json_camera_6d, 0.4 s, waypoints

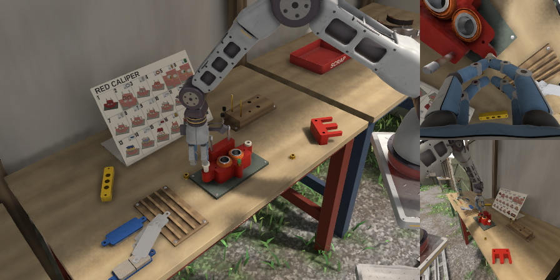R -33 63 1271, 4 79 61, -6 61 -79, 0, tips 18 -9 146, 18 7 145, -18 9 145, -18 -9 145. Base. Camera 1752, -5 -79 -61
{"arm": {"position": [-0.033, 0.063, 1.271], "rotation": [0.997, 0.000, -0.071, -0.056, 0.614, -0.787], "gripper": 0.000, "thumb": [0.018, -0.009, 0.146], "index": [0.018, 0.007, 0.145], "middle": [-0.018, 0.009, 0.145], "ring": [-0.018, -0.009, 0.145]}, "base": [0.000, 0.000, 0.000]}

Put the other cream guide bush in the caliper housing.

{"arm": {"position": [-0.032, 0.083, 1.286], "rotation": [0.997, 0.004, -0.076, -0.063, 0.612, -0.788], "gripper": 0.006, "thumb": [0.018, -0.012, 0.147], "index": [0.018, 0.011, 0.147], "middle": [-0.018, 0.010, 0.147], "ring": [-0.018, -0.010, 0.147]}, "base": [0.000, 0.000, -0.001]}
